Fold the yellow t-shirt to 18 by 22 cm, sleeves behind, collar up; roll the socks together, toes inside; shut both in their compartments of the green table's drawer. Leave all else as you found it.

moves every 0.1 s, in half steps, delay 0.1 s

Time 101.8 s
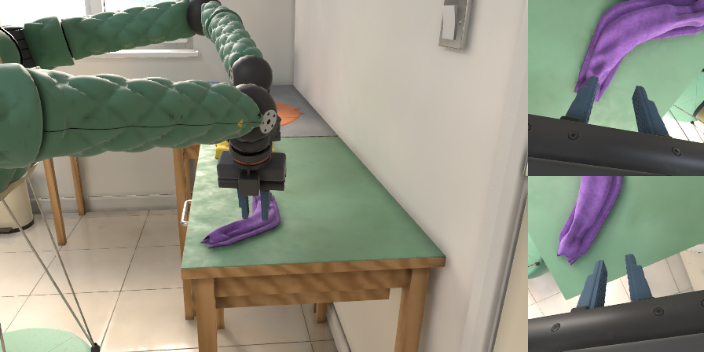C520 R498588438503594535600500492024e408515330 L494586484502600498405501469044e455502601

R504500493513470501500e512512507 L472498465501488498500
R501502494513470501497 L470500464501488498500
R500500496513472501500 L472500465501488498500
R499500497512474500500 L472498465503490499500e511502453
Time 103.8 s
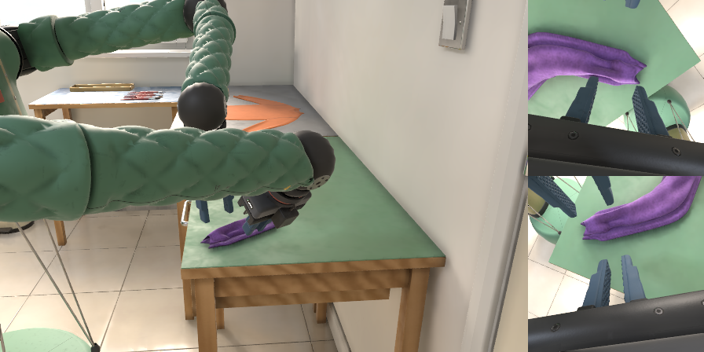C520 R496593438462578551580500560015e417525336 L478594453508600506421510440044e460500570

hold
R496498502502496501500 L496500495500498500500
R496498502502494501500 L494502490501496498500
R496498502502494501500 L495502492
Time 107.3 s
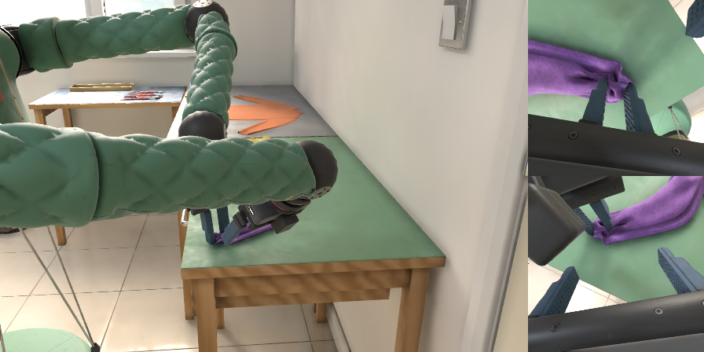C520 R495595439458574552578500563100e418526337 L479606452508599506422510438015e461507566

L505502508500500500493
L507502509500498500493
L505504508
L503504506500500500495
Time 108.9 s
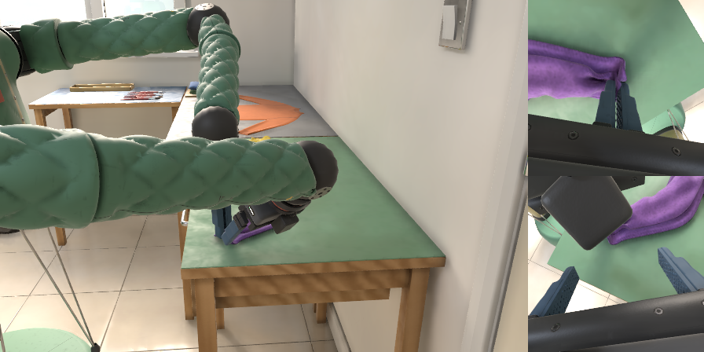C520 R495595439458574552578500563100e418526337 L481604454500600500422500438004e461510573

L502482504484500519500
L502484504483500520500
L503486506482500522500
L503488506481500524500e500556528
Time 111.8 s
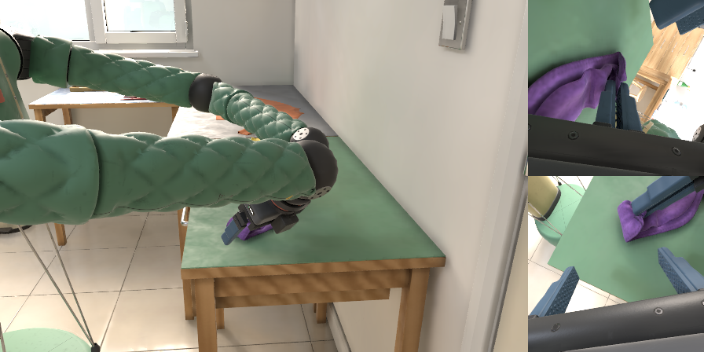C520 R495595439458574552578500562100e418525337 L491601462435556449456417465004e455558595

L503498506499500502505
L501496505500500500504
L501494503
L502492504
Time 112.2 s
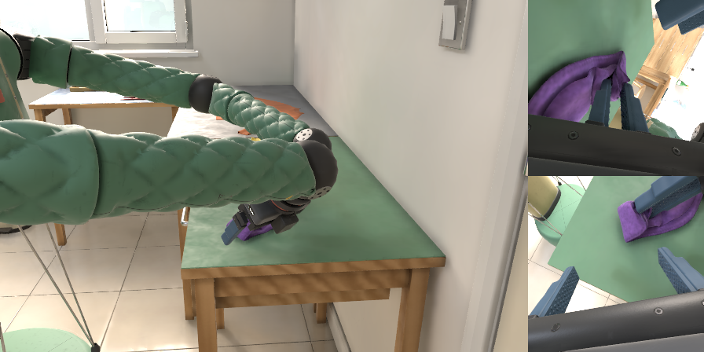C520 R495595439458574552578500562100e418525337 L492601463435556449456417465014e455558595

L506490506501500498500
L508488510502500497500
L511484513503500495503
L512482514504500493504
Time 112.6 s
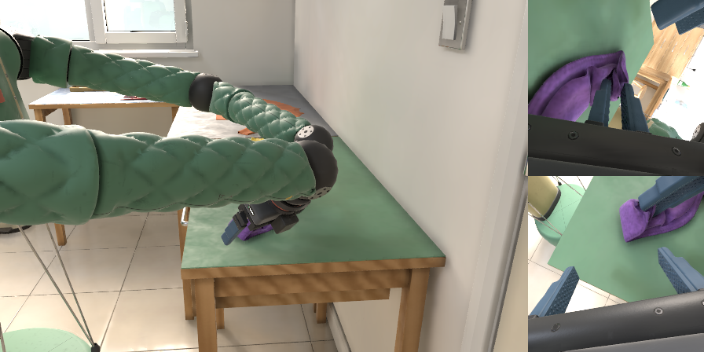C520 R495595439458574552578500562100e418525337 L493600464435557449455418465014e455557595

L512482512506500494500
L508484510505500496500
L503490506
hold
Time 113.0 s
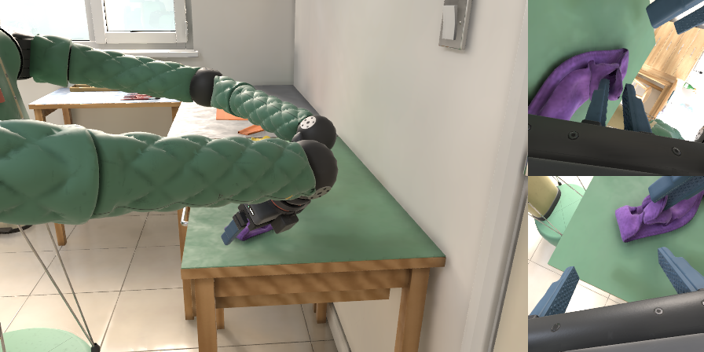C520 R495595439458574552578500562100e418525337 L496597466438561451452421462018e456553596

hold
hold
L496494500503500495512
L492492498505500491524
L491488495507500488500e507476488
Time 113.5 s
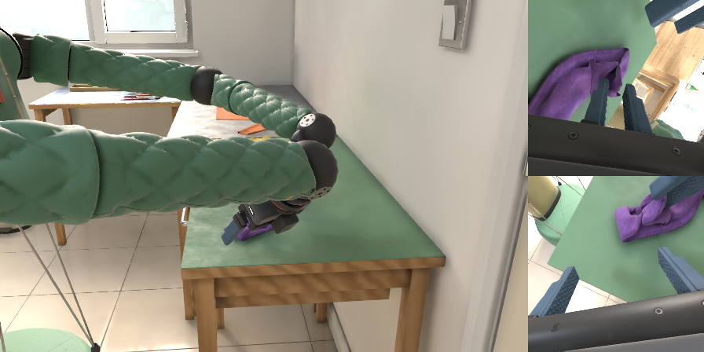C520 R495595439458574552578500562100e418525337 L496596466440564452450423461041e456551596

L490488494510498487514
L490488494511500486500
L489492496512500484507
L487496495516500481500
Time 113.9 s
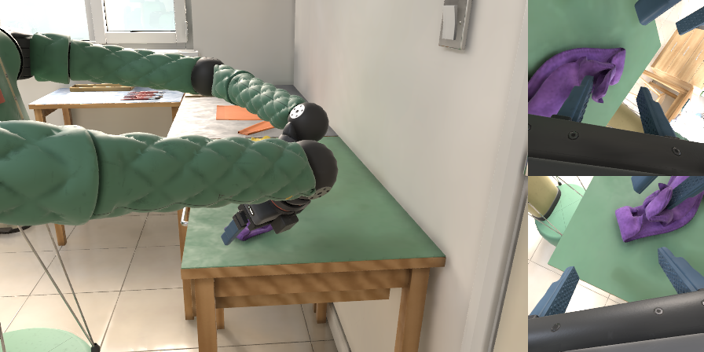C520 R495595439458574552578500562100e418525337 L494595464447573457443432455062e458544596

L488498493517500480507
L486502492519500476500
L488508493521500473507e510446471
L487508495523500469500e509444468
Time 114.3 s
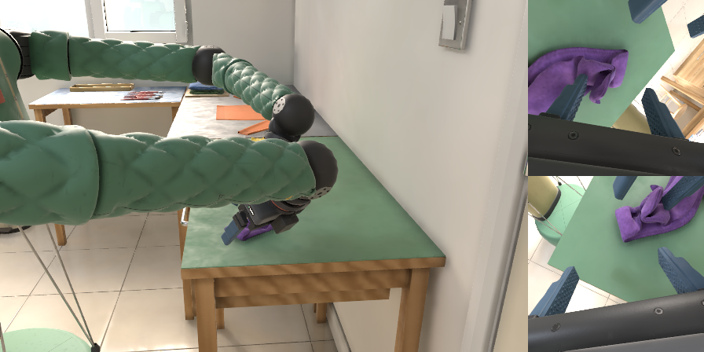C520 R495595439458574552578500562100e418525337 L492596462460586468433449447076e459534594

L488508493525500470508e509448461
L489510496524500472500e508458458
L493512496521500473500e507456457
L494512499520500475500
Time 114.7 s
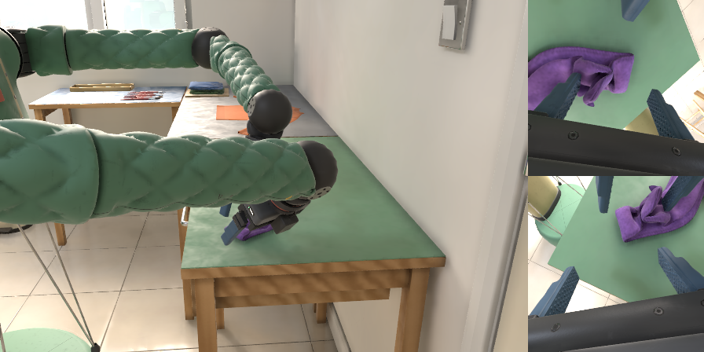C520 R495595439458574552578500562100e418525337 L490599461476595482425470441084e460524590

L494514499519500476500
L494514499519500476500
L496516500519500476500
L496516500516500481500
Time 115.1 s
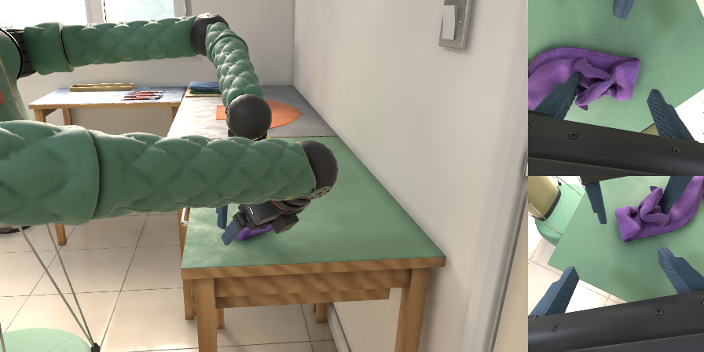C520 R495595439458574552578500563100e418525337 L489602461493600495422492438084e461515583

L497512501512500484500
hold
L498500503502500497500
L498498503
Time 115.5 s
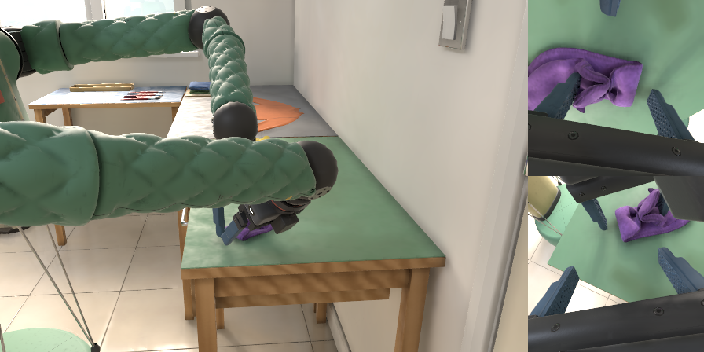C520 R495595439458574552578500563100e418525337 L489605460503600502422503438084e461511577

hold
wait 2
L499498502501500498494
L499498502501500498488
L499496502501500498500
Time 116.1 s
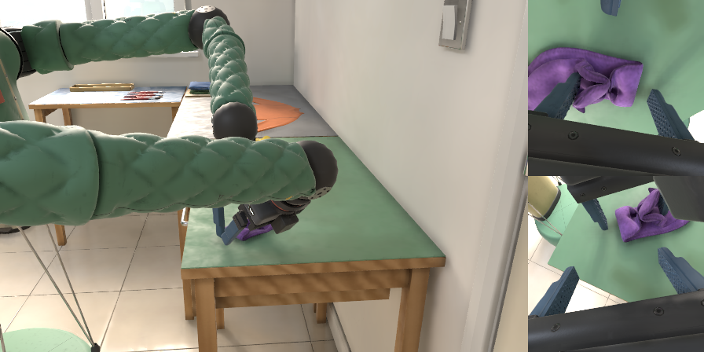C520 R495595439458574552578500562100e418525337 L489605460503600503422504438072e461510577

L497496501501500498492
L496498500
L492498498500500500492
L490498497500500500500
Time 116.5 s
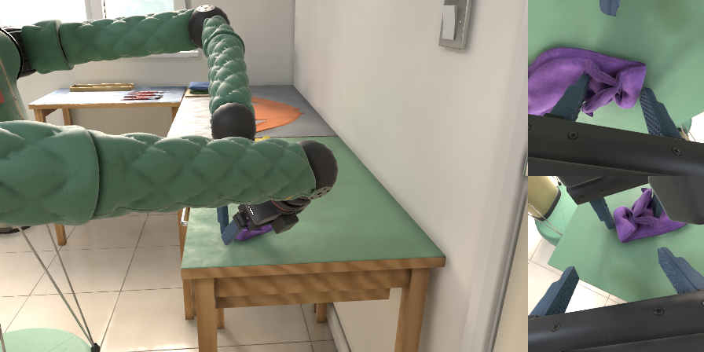C520 R495595439458574552578500562100e418525337 L489605460504600503422505438056e461510576

L490498497501500498492
L493498496
L493496496500500500493
L492496498e502506485
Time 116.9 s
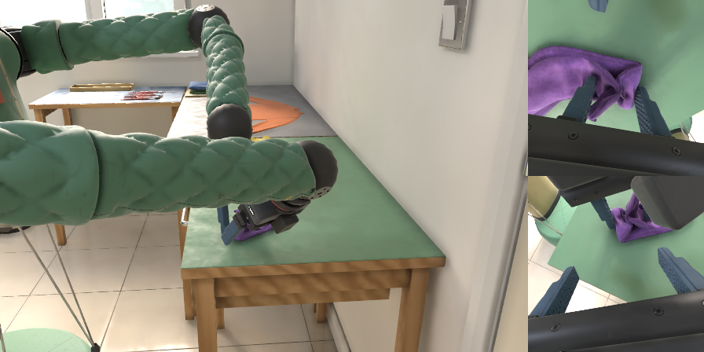C520 R495595439458574552578500562100e418525337 L488605459505600504422506438041e461510575

L490498497500500500492
L491498495
L493498496501500498492
L492496498
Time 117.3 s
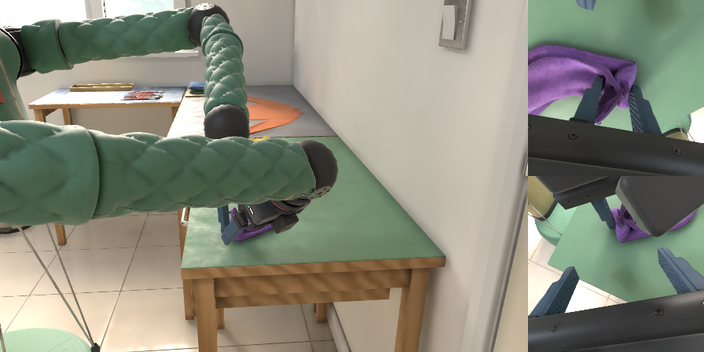C520 R495595439458574552578500562100e418525337 L486605458505600504422506438026e461509574

L492496498500500500492
L490498497
L492498498500500500491
L491498495499500497491
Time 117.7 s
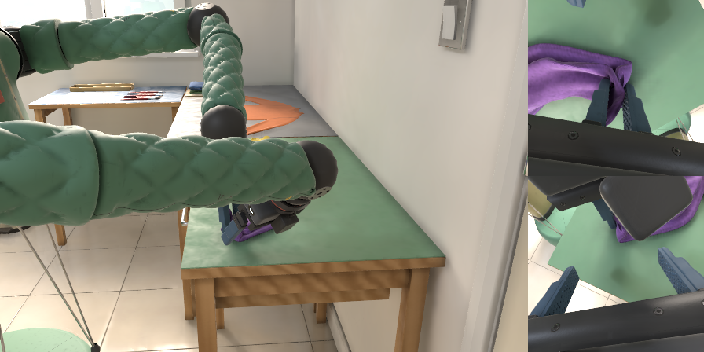C520 R495595439458574552578500562100e418525337 L485606457505600504422506438009e461509573

L493498496
L494498499500500500500
hold
hold
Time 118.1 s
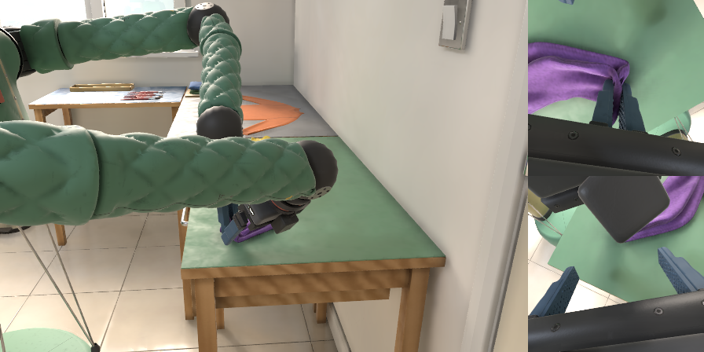C520 R495595439458574552578500562100e418525337 L484606456506600504422507438009e461509572

hold
hold
L497494501494500506500
L499492502490500513500
L500490504485500517500
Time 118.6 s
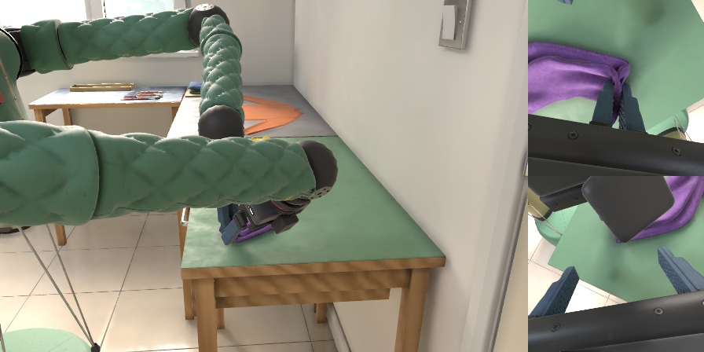C520 R495595439458574552578500562100e418525337 L484605456501600501422502438009e461511575

L500490504483500520500
L501490503481500524500
L501490503481500524500
L501492503480500523500e499554525
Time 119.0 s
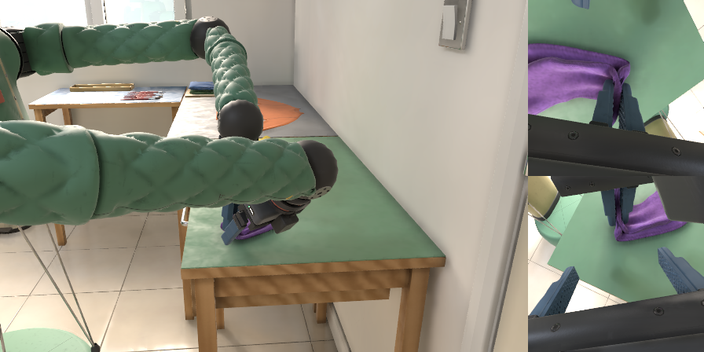C520 R495595439458574552578500562100e418525337 L484603457485598489423482439008e461520582

L501492503479500524500
L500492504478500526500
L501492505479500527500
L503492506479500527500
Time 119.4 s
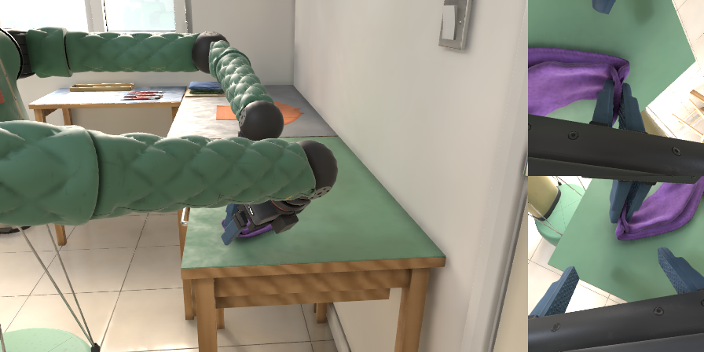C520 R495595439458574552578500562100e418525337 L485602457468591475428459443008e460530589

L502492504476500528500
L502494504478500526500
L501496505478500526500e493568500
L501498503480500525500
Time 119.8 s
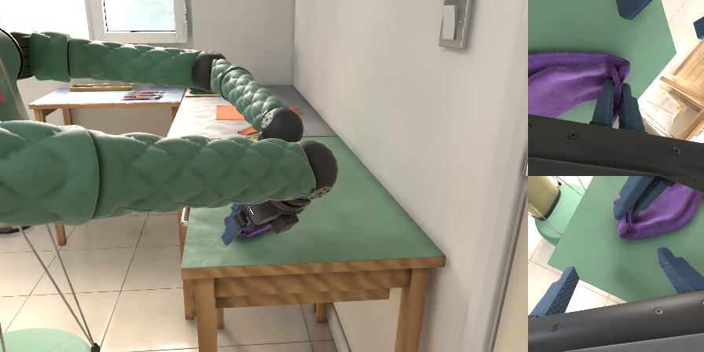C520 R495595439458574552578500562100e418525337 L486601458451578461438438451008e458543593

L500498504481500524500
L502498504481500524500
L503500506481500524500
L501500505484500519500
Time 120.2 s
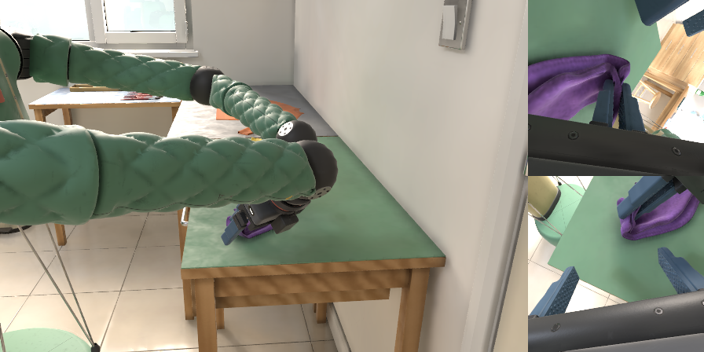C520 R495595439458574552578500562100e418525337 L487602459440565453449424459008e457552594

L500498504486500515500
L499496502
hold
hold
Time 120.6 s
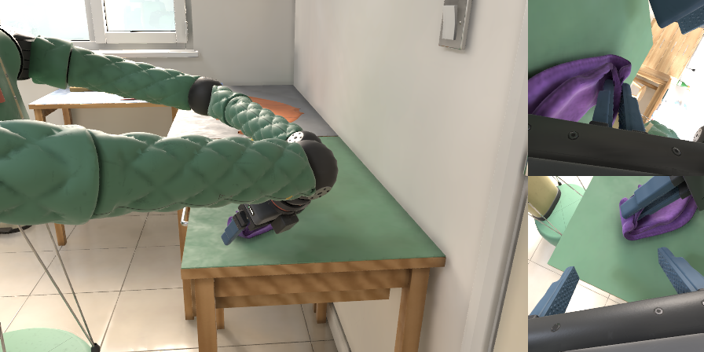C520 R495595439458574552578500562100e418525337 L487602459435556449456417465008e455560594

hold
L499496502500498500505
hold
L498496503500500500512
hold
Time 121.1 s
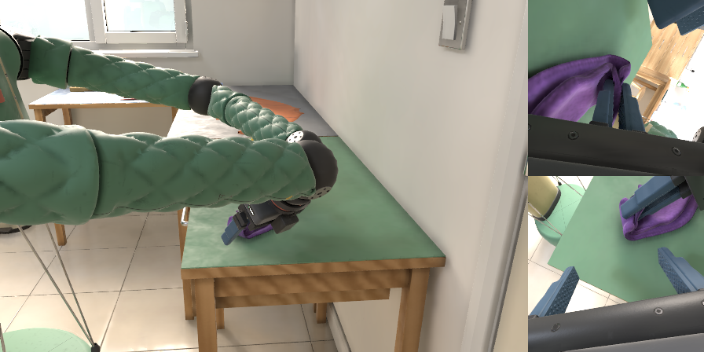C520 R495595439458574552578500562100e418525337 L487602459435556448456417465010e455560594

L499494502
L502492504
L507490509e503498488
L511488513e504492489
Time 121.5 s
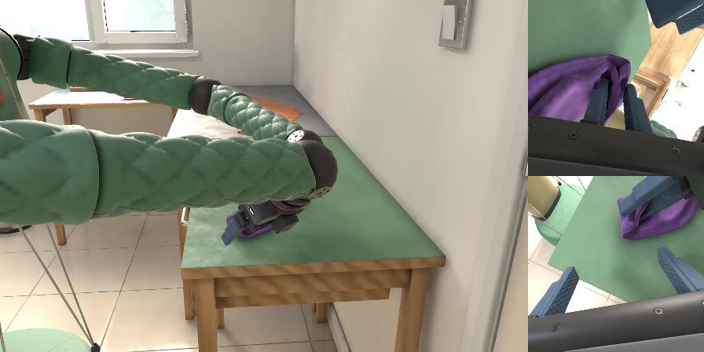C520 R495595439458574552578500562100e418525337 L488601459435556449456417465020e455560594

L514486515501500498503
L518488517
L519486518502500497500
L519486518
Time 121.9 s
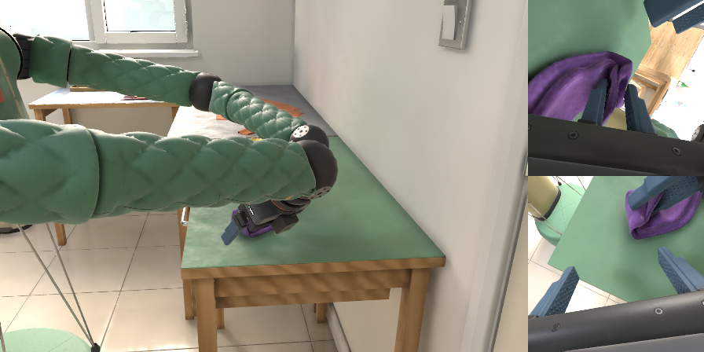C520 R495595439458574552578500562100e418525337 L491599462435557449456418465023e455557595

L519484518
L514488515501500498500
L512490512
L505494508
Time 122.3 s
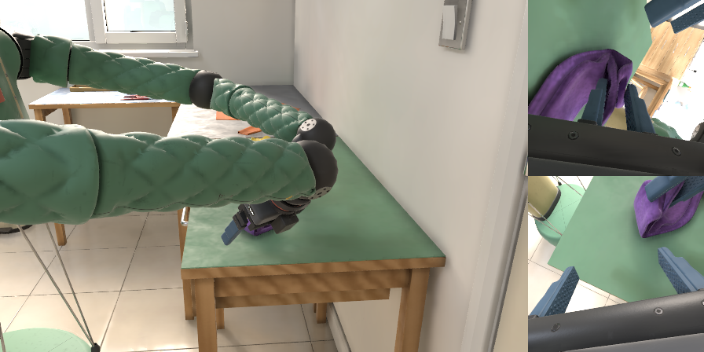C520 R495595439458574552578500562100e418525337 L495597465436558449455419464023e456555596

hold
hold
hold
L497496501500500500515
hold
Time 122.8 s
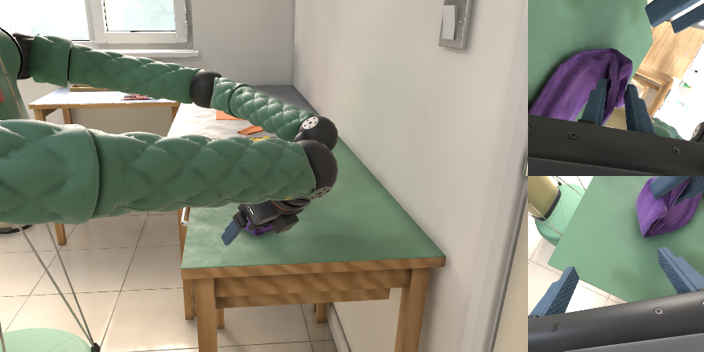C520 R495595439458574552578500562100e418525337 L496597466436558449454419464023e456555596

hold
L499498502
L499498502501500498514
L500498500
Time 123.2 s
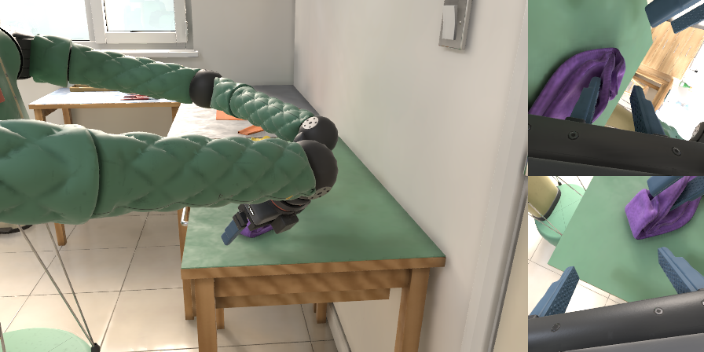C520 R495595439458574552578500562100e418525337 L496597466437559450454419463052e456555596

hold
hold
L499498502500500500514
hold
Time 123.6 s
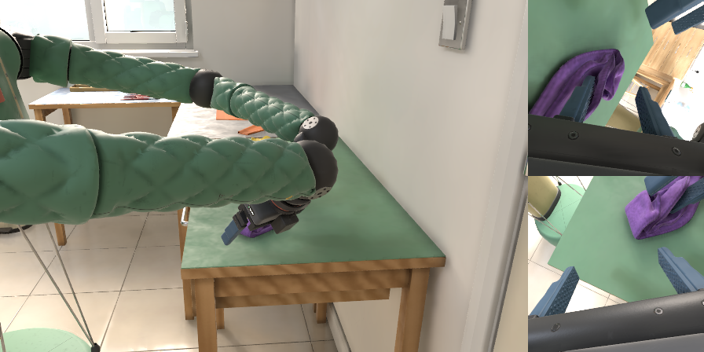C520 R495595439458574552578500562100e418525337 L497597466437559450454419463066e456554596

L502496501
L506494501
L511492502
L515490502501500498500
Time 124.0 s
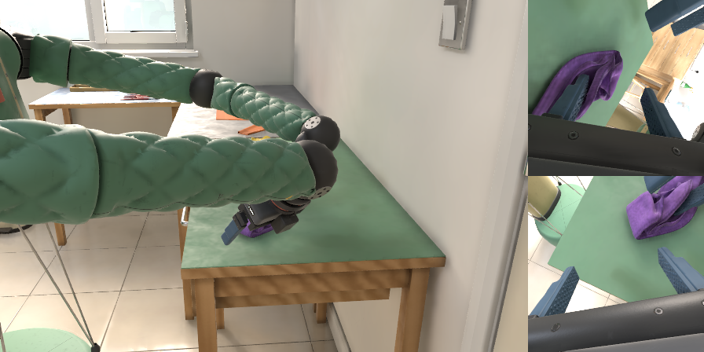C520 R495595439458574552578500562100e418525337 L498597466437559450454419463066e456554595

L520488502502500497504e509486473
L521486503503500495500e509484473
L520484505504500493506
L518482506504500493500
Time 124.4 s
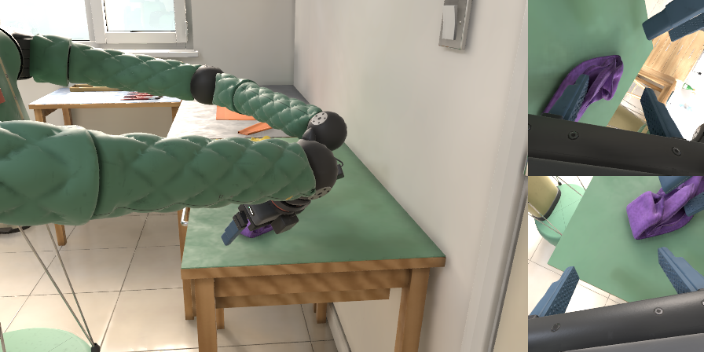C520 R495595439458574552578500562100e418525337 L503595466439562451452421461066e457550593

L517480507505500491508
L517480510509500489500
L517480510510500487510
L513482510509500489500
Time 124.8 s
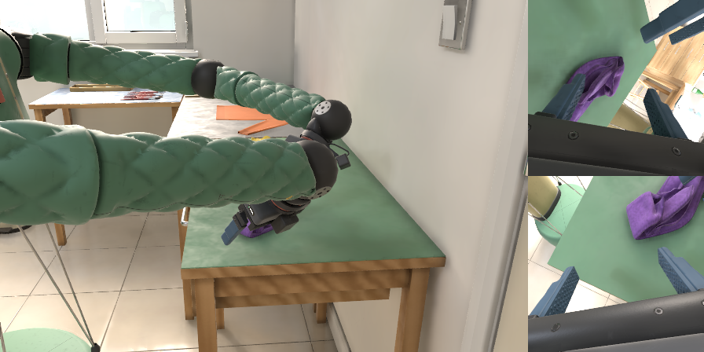C520 R495595439458574552578500562100e418525337 L506592468442568454447426458076e458546592

L508486507507500492500
hold
hold
hold
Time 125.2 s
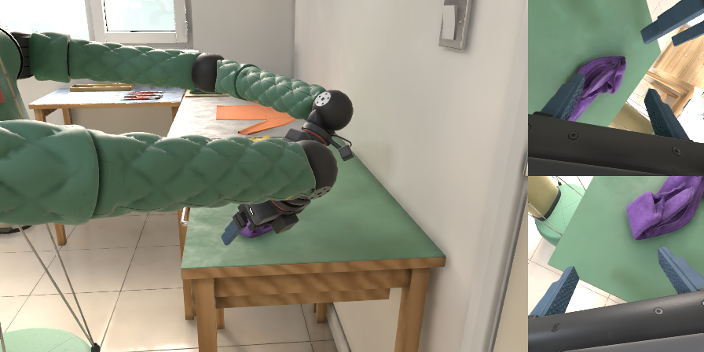C520 R495595439458574552578500562100e418525337 L508590468445572457444430455076e459542592

hold
R499496502 L492496502504496493504
R501496503498498499500 L482494503510492487509
R504496505498496499500 L475490504516488484500e502462508
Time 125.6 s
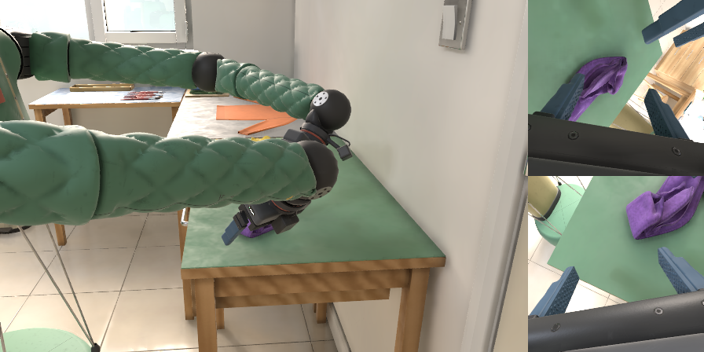C520 R495595439458574552578500563100e418525337 L507590469449575458442434451076e459540594

R503496506500496500500 L470488503520486482514e502452508
R504496505500496500500 L468486502522484478500e502444508
R506498506500496500503e524512519 L466488503524482475519
R508496507500494500500 L468488502524484475500
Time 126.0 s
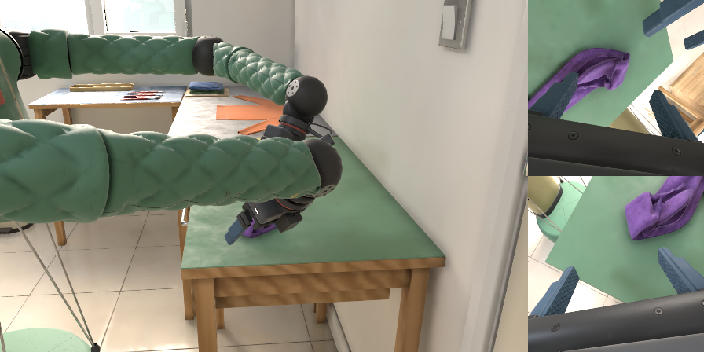C520 R496596440457574551576500565100e420526338 L501588469463586464440449438096e458531598

R508494507500494500500 L470486503524486475505
R506502506500494500500 L475496504524490479500
R508498507500494500500 L482492503521492480500
R509496508500492500500 L487500502520496482500
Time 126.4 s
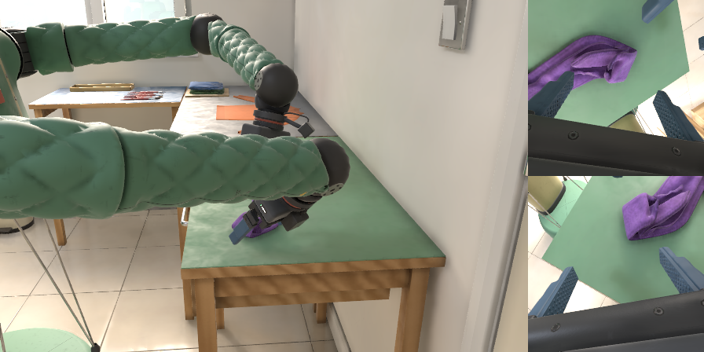C520 R498595441454574549573500569103e423526341 L496587469483596479440473425100e458512597

R509498508498492499500 L488506500520498482500
R509498508498494499500 L491516499521500484500
R508498507500494500503 L494522499521500484500
R508496507500492500500 L494530499521500484500
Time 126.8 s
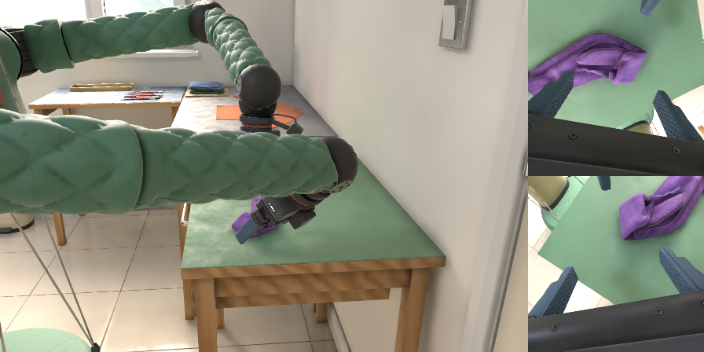C520 R501596442452574546569500572106e427526344 L494591469495600493438492422100e458505590

R508496507500492500500 L496532500517500487500
R507496509500494500500 L496532500513500489500
R505498508500494500500 L496528502509500493500
R506496506 L495526501
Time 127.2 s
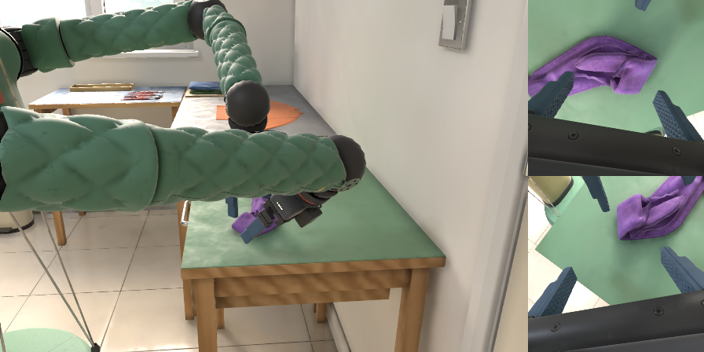C520 R503596443449574544566500576106e430526347 L494597468503600503438504421100e459504583

R508496507500494500500 L496526502
R506498506 L499522502e505522487
R503498506498496499500 L499520502
R502496504499496497500 L497518501
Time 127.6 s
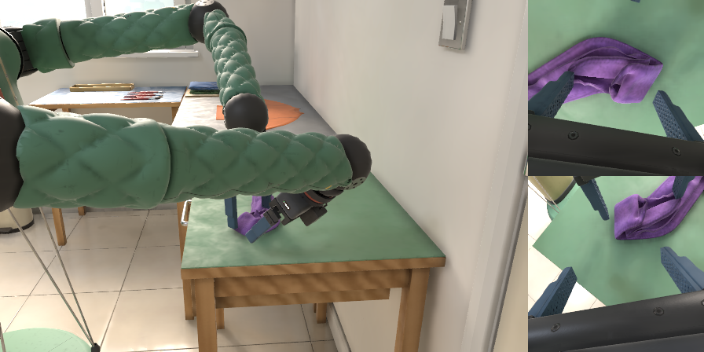C520 R504596444448574542563500578106e432526349 L494603468503600504438505421100e460506582

R502496504 L497514501
R501496503500498500500 L499506502
hold
hold
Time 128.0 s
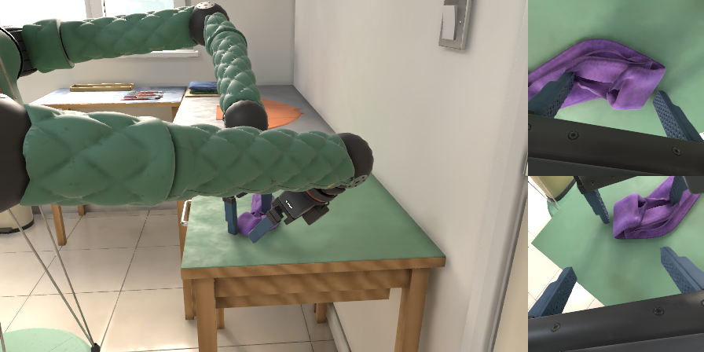C520 R505596445447574541562500579106e432526350 L494605468503600504438505421100e460508582

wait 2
L496496500500500500494
L493496496501500498486
L492498493
L493498496500500500486
L493498496500500500500
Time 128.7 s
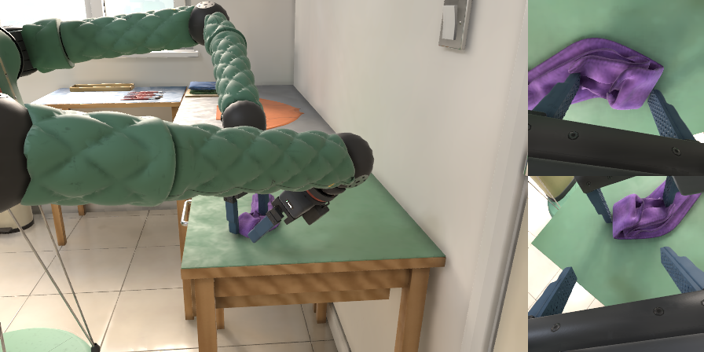C520 R505596445447574541562500579106e433526350 L493605468504600504438506421086e460508581

L493496496500500500492
L491496495
L493496496501500498492
L493498496
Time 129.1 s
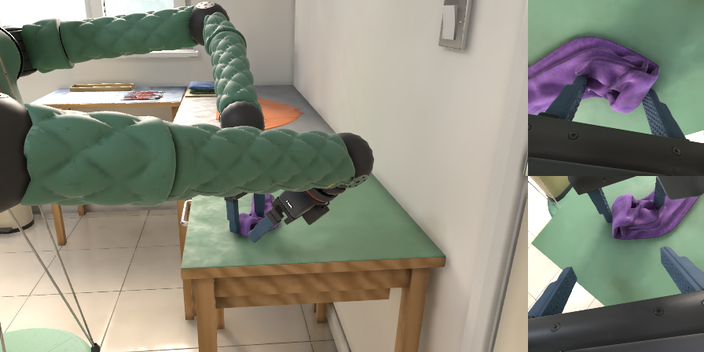C520 R505596445447574541562500579106e433526350 L492605466503600505438506421070e460508580

L493498496501500498492
L493496496
L495496497
L497496498
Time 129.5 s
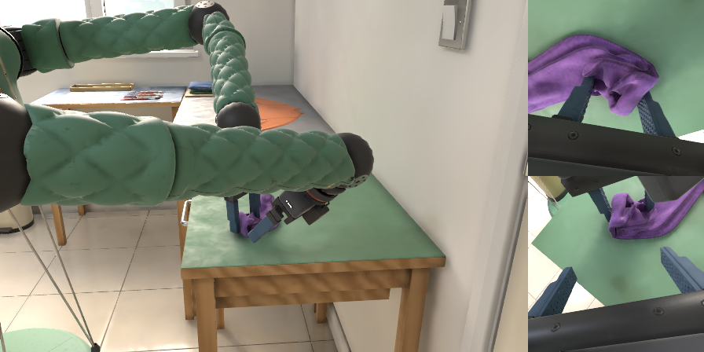C520 R505596445447574541562500579106e433526350 L491605465504600505439507421054e460507578

hold
hold
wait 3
L496498500501500498493
L495496497505500496486
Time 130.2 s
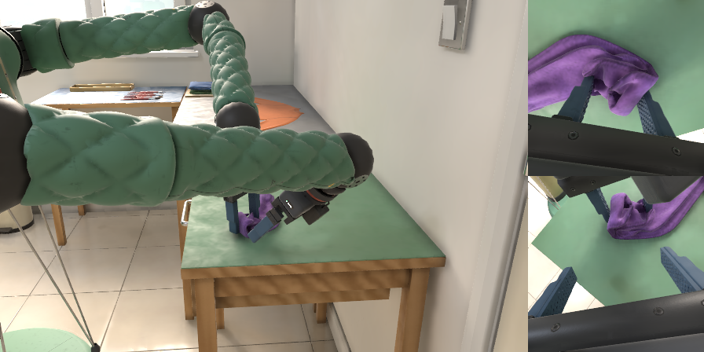C520 R505596445447574541562500579106e433526350 L491605465504600505439507421054e460507578

L493496496508500495500
L493496496508500495491
L493496496505500496500
L493494496505500496494
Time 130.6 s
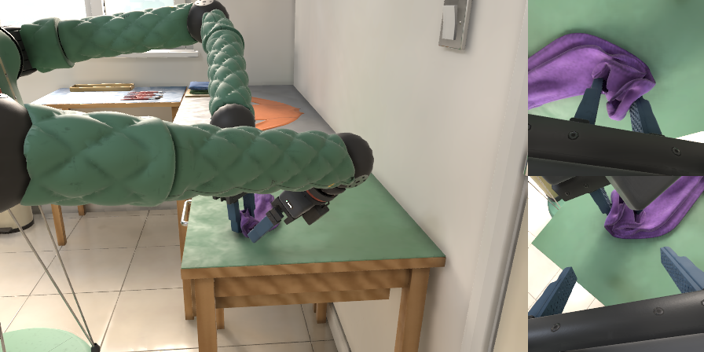C520 R505596444447574541562500579106e433526350 L490605464507599510439512422033e460505575

L495496497506500494500
L493498496506500494493e501496468
L493498496506500494500e501496468
L493496496506502494490e501502470
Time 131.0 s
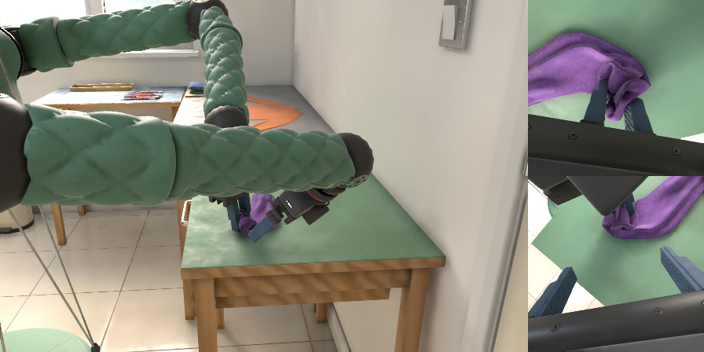C520 R505596445447574541562500579106e433526350 L489605463511598514439518422020e460502569

L495496497508500495490
L495498497508500495495
L495496497505500496495
L496496500501500498495
